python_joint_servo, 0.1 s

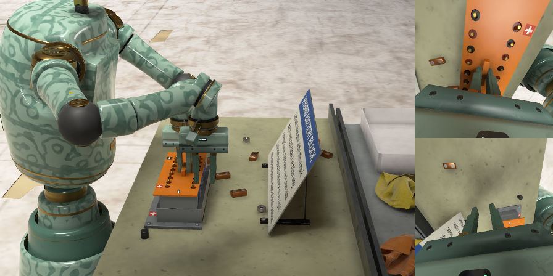R joints 91 67 -81 112 123 -111 -12, 460 -336 213, 0 1 -100, -100 -4 0, 26. L joints 63 2 -76 100 104 -136 -130, 372 -58 107, 0 1 -100, -100 -1 0, 11. Torso joints 259. Base. Camera 616 -1701 875, -10 92 -38, 99 10 -2
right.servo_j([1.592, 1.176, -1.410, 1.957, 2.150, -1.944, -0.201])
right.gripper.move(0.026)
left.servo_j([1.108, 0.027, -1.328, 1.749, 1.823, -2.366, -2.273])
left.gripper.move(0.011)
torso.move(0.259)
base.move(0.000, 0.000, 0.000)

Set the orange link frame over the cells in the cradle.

left.servo_j([1.105, 0.029, -1.327, 1.754, 1.817, -2.365, -2.273])
left.gripper.move(0.000)
